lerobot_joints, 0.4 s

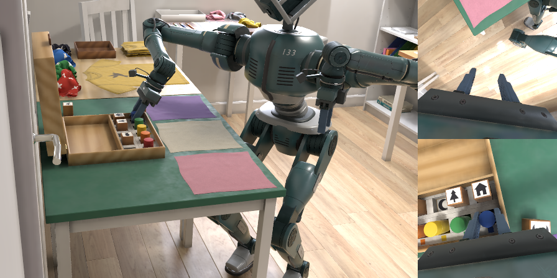R joints 111 80 -122 132 -126 80 95, 400 -377 800, 40 -31 -86, -61 -79 0, 31. L joints 130 70 -108 116 -70 101 -34, 368 315 955, 0 0 -100, -98 -17 0, 50. Torso joints 248. Base. Camera 1737 826 1525, -76 -50 -41, -57 82 6
{"right_j1.pos": 111.1, "right_j2.pos": 80.3, "right_j3.pos": -122.5, "right_j4.pos": 132.3, "right_j5.pos": -126.2, "right_j6.pos": 79.9, "right_j7.pos": 94.8, "right_grip.pos": 28, "left_j1.pos": 129.5, "left_j2.pos": 69.8, "left_j3.pos": -108.5, "left_j4.pos": 115.9, "left_j5.pos": -69.7, "left_j6.pos": 101.0, "left_j7.pos": -34.0, "left_grip.pos": 45, "t1.pos": 248.4, "forward.pos": 0.0, "left.pos": 0.0, "turn_left.pos": 0.0}

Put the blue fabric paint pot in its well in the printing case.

{"right_j1.pos": 111.0, "right_j2.pos": 80.4, "right_j3.pos": -122.5, "right_j4.pos": 132.3, "right_j5.pos": -126.3, "right_j6.pos": 79.8, "right_j7.pos": 94.8, "right_grip.pos": 42, "left_j1.pos": 129.5, "left_j2.pos": 69.8, "left_j3.pos": -108.5, "left_j4.pos": 115.9, "left_j5.pos": -69.7, "left_j6.pos": 101.0, "left_j7.pos": -34.0, "left_grip.pos": 45, "t1.pos": 248.4, "forward.pos": 0.0, "left.pos": -0.3, "turn_left.pos": 0.0}
